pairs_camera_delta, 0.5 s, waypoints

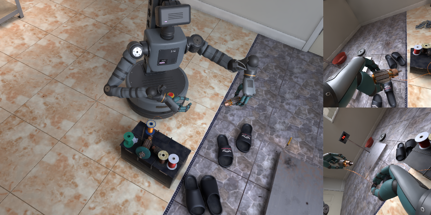R 151 -31 1576, 87 -19 45, 32 92 -22, 16, tips 15 31 124, 23 63 125, 6 62 125, -10 40 66, -22 39 60. L 411 -40 1493, -31 61 73, -15 -79 59, 35, tips 15 -22 124, 23 -73 125, 6 -71 125, -10 -43 56, -22 -42 51. Camera 1595, 11 -62 -78

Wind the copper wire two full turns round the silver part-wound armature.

R: position x=+1 y=+0 z=+1 grip=-11 thumb thumb_x=-1 thumb_y=+6 thumb_z=+0 index index_x=+0 index_y=-7 index_z=+0 middle middle_x=+0 middle_y=-6 middle_z=+0 little little_x=+0 little_y=+0 little_z=+0 | L: position x=+0 y=-1 z=-1 rotation rx=-0.1 ry=-0.1 rz=+0.1 grip=-15 thumb thumb_x=+4 thumb_y=-32 thumb_z=-11 index index_x=-2 index_y=+17 index_z=-4 middle middle_x=+0 middle_y=+14 middle_z=-5 ring ring_x=+0 ring_y=+1 ring_z=+0 little little_x=+1 little_y=+1 little_z=+1
